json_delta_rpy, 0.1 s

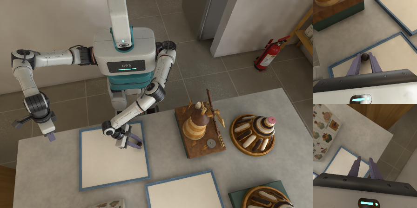R 503 -364 314, 13 -22 -97, -87 -50 0, 32. L 506 30 32, 15 56 -82, 97 -26 0, 32. Base. Camera 833 80 1204, -45 6 -89, 10 99 2

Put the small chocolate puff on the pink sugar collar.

{"left": {"position": {"x": 0.7, "y": 1.4, "z": 9.9}, "grip": 0.22}}
